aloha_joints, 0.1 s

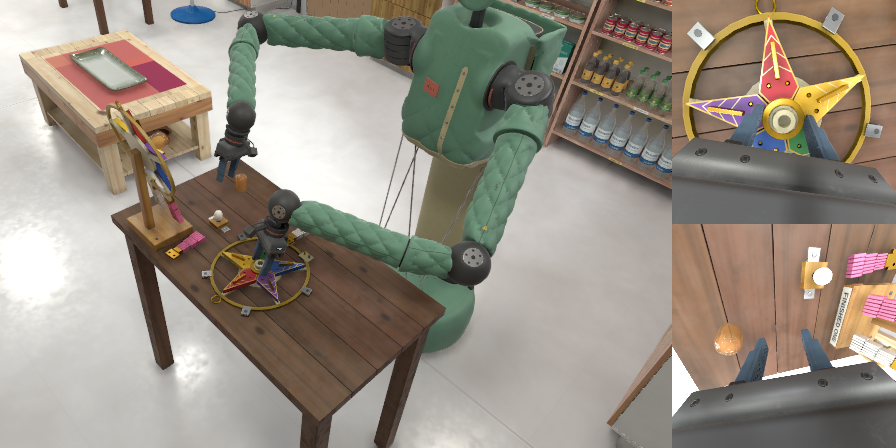R joints 78 63 -89 115 -115 75 -49, 743 -352 107, 29 -5 -96, 93 26 27, 47. L joints 61 23 -70 92 -131 83 43, 856 -31 37, 31 -11 -94, -33 -95 0, 57. Torso joints 683. Base. Camera 1505 829 1159, -55 -50 -66, -72 69 8
[1.057, 0.398, -1.223, 1.605, -2.280, 1.451, 0.758, 0.51, 1.364, 1.106, -1.555, 2.012, -2.010, 1.317, -0.860, 0.43, 0.683, 0.000, 0.000, 0.000]

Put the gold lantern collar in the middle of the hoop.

[1.057, 0.398, -1.224, 1.603, -2.279, 1.451, 0.756, 0.61, 1.364, 1.106, -1.555, 2.012, -2.010, 1.317, -0.860, 0.43, 0.683, 0.000, 0.000, 0.000]
